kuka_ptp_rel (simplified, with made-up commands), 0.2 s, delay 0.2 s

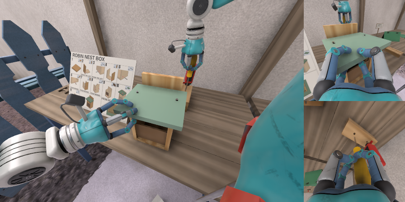R joints 60 93 -80 115 -100 72 -66, 360 -489 1079, -1 -19 -98, 26 -95 18, 18, tips 0 1 110, 7 0 118, 0 32 124, -8 0 118. L joints 65 15 -107 78 -127 -36 -33, 334 -155 1046, -11 -99 -2, -71 7 70, 17, tips 0 17 121, 19 0 122, 0 -13 123, -13 0 122. Torso joints 642. Base. Head -42 38. Camera 140 -58 1248, 59 -53 -62, -67 -74 0

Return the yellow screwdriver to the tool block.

R: PTP_REL {A1 0.24, A2 -0.02, A3 -0.44, A4 -0.05, A5 -0.03, A6 -0.22, A7 0.02}
R: GRIP(2.4)
L: PTP_REL {A1 0.04, A2 0.01, A3 0.04, A4 0.07, A5 0.04, A6 0.07, A7 -0.02}
L: GRIP(2.1)
